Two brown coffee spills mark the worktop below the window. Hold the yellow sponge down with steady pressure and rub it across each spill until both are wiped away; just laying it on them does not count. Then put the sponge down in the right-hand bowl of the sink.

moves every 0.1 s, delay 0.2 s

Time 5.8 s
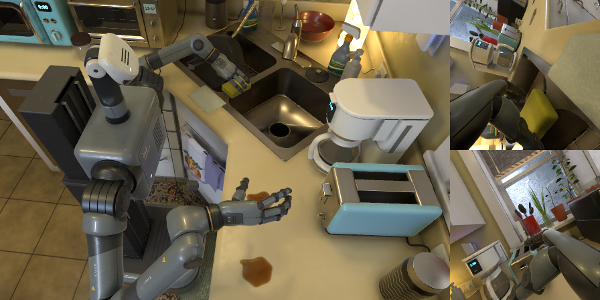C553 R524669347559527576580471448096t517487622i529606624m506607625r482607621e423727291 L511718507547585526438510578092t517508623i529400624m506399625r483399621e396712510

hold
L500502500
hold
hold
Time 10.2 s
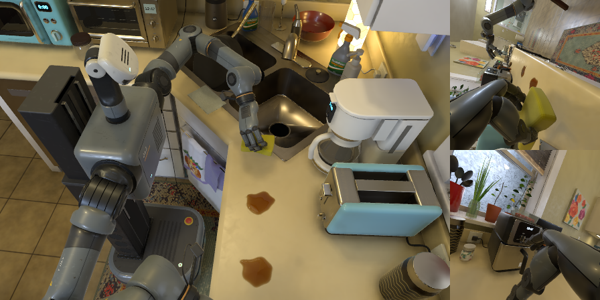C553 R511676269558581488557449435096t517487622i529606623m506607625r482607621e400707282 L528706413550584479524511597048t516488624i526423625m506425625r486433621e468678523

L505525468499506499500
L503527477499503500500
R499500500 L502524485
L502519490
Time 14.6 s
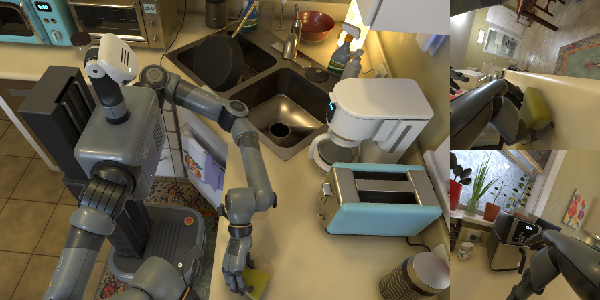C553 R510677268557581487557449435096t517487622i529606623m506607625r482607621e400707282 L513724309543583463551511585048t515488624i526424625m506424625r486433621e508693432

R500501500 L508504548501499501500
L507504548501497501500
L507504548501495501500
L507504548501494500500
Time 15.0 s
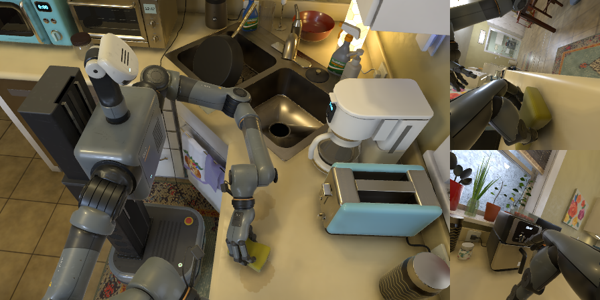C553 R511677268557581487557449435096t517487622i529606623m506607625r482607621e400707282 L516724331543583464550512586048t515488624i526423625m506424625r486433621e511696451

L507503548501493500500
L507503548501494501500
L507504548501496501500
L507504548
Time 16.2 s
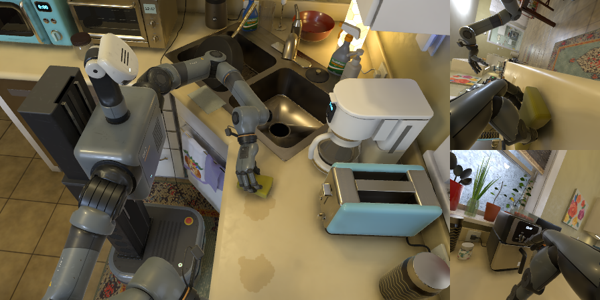C553 R511677268557581487557449435096t517487622i529606623m506607625r482607621e400707282 L525724388546583469541511591048t515488624i526423625m506424625r486433621e490695505

hold
hold
hold
L501497503
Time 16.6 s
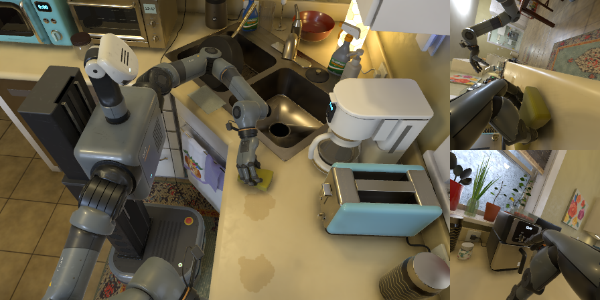C553 R510677268557581487557449435096t517487622i529606623m506607625r482607621e400707282 L525724393546583469541511591048t516488624i526423625m506424625r486433621e486694510

L503492507
L505482512500499500500
L507473518500498500500
L511470526500496500500t501494499
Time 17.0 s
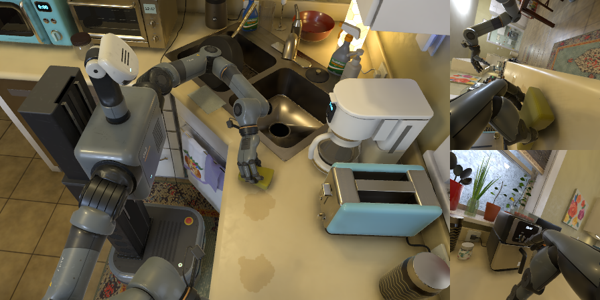C553 R511677268557581487557449435096t517487622i529606623m506607625r482607621e400707282 L526722394546583469541511591048t516488624i526423625m506424625r486433621e486693510

L515474535500494500500
L518485541500491500500
L519496545500490500500
L520501547501489500500
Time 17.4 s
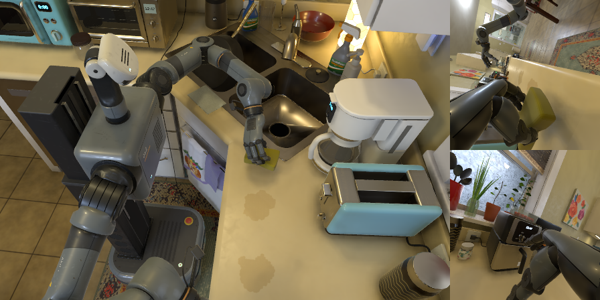C553 R511677268557581487557449435096t517487622i529606623m506607625r482607621e400707282 L532710407548583473534511593048t516489624i526423625m506425625r486433621e480686516

L521501546501489500500
L521501546501489501500
L521501546500489501500
L522502546500490500500
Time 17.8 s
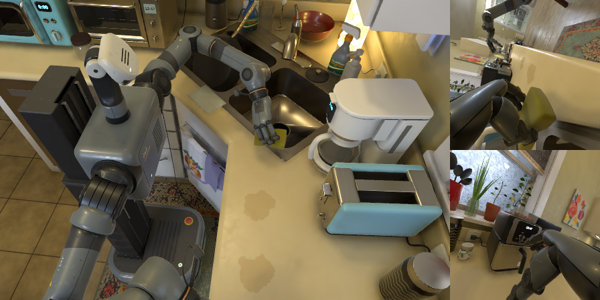C553 R511677268557581487557449435096t517487622i529606623m506607625r482607621e400707282 L541709427551584481518511598048t516489623i526423625m506425625r486433621e467679523

L521505546501490500500
L521511544502490501500
L520519540503490502500
L517530533504492503500
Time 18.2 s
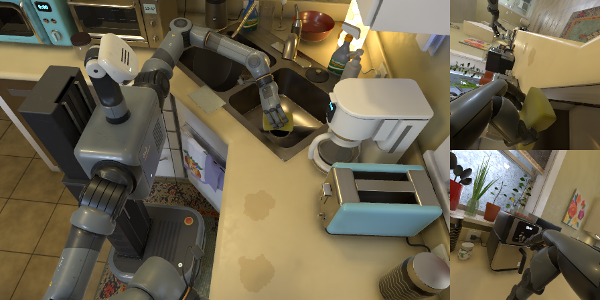C553 R511677268557581487557449435096t517487622i529606623m506607625r482607621e400707282 L550710447553584490503510599048t516489623i526423625m506425625r486433621e458673526

L514540526505494504500
L510546516505496505500
L507549508505498505500
L505550503505499505500
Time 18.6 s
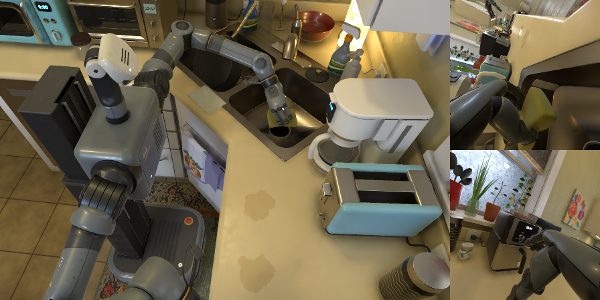C553 R511677268557581487557449435096t517487622i529606623m506607625r482607621e400707282 L557722460549587499493505600048t516489623i526423625m506425625r486433621e458675526

L503550500505500505500
L502545500505500505500
L502541500505500505500
L502535500504500504500
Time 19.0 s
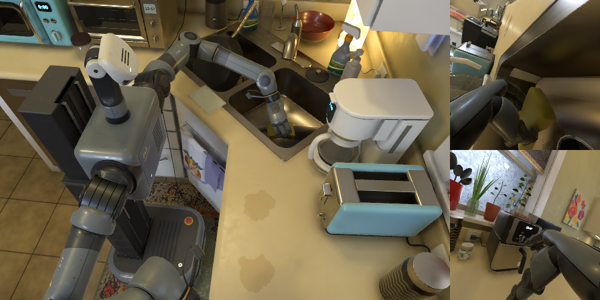C553 R511677268557581487557449435096t517487622i529606623m506607625r482607621e400707282 L559743462543590506491498600048t516489623i526423625m506425625r486433621e464686524

L501530500503500503500
L501524500502500502500
L501519500502500502500
L501512500
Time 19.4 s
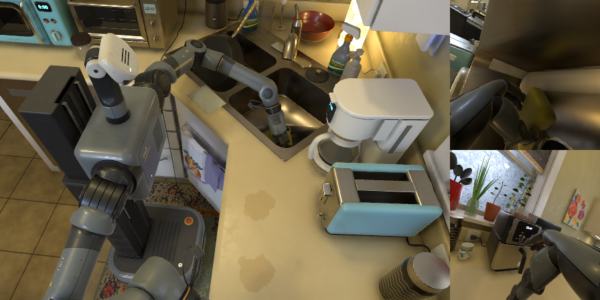C553 R511677268557581487557449435096t517487622i529606623m506607625r482607621e400707282 L560760462536592512492491599048t516489623i526423625m506425625r486433621e469693521

L500508500
hold
L500504500
hold
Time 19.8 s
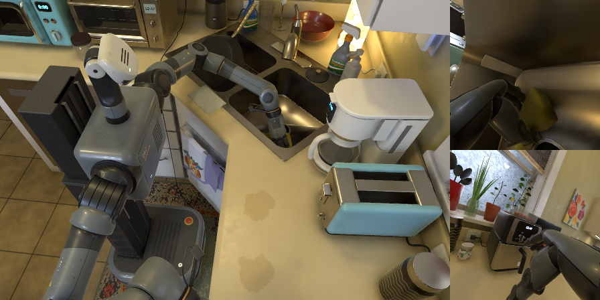C553 R510677268557581487557449435096t517487622i529606623m506607625r482607621e400707282 L560764462535593513492489599048t516489623i526424625m506425625r486433621e471695519

hold
L500501500
hold
hold
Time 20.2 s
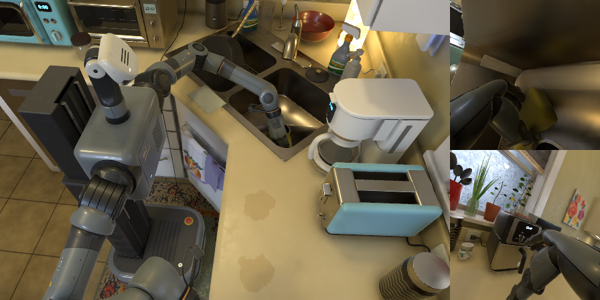C553 R511677268557581487557449435096t517487622i529606623m506607625r482607621e400707282 L560764462535593513492489599049t516489623i526424625m506425625r486433621e471695519

hold
hold
Lt500496501i500499500m500498500r500495501
Lt500505501i501490500m500488500r498482501
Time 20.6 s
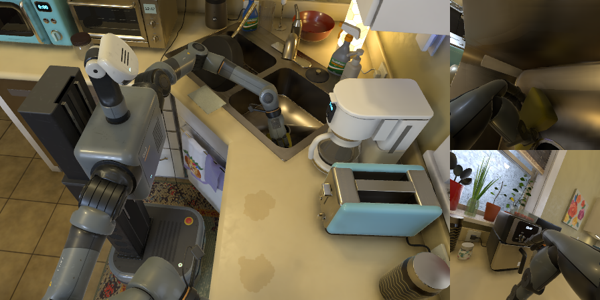C553 R511677268557581487557449435096t517487622i529606623m506607625r482607621e400707282 L560764462535593513492489599049t516489623i526424625m506425625r486433621e471695519

Lt500512500i502482500m500482500r498475501
Lt501512499i502483499m500481499r498479500
Lt501510499i501487499m500485499r498481498
Lt501505499i500495499m500493499r499490498
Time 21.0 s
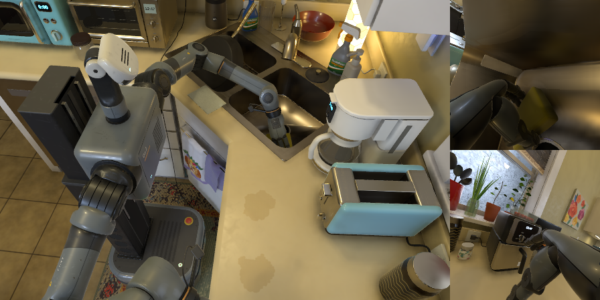C553 R511677268557581487557449435096t517487622i529606623m506607625r482607621e400707282 L560764462535593513492489599071t516498624i527410626m506411625r484413622e471695519

Lt500501500i500499500m500499500r500496499
Li500501500m500502500r500501500
L500497500
L500492500
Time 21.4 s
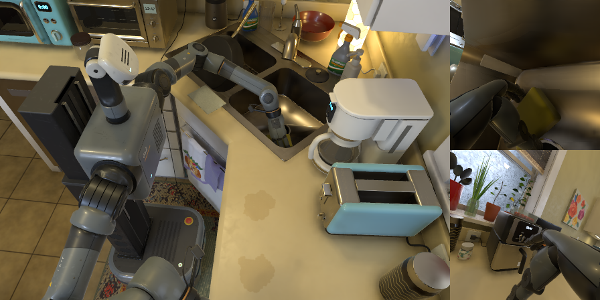C553 R511677268557581487557449435096t517487622i529606623m506607625r482607621e400707282 L560764462535593513492489599086t517505623i528402625m506401624r483401621e471695519

L499481500
L498470500
L497460500
L497454500
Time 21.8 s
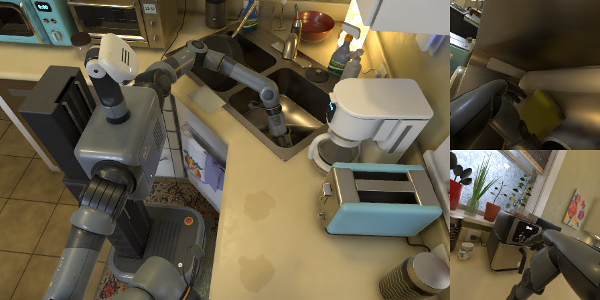C553 R511677268557581487557449435096t517487622i529606623m506607625r482607621e400707282 L560758462535593513492489599085t517504623i528403625m506403624r483402621e470693520

L497452500
L497450500
L493451500498500498500
L488453500496500496500
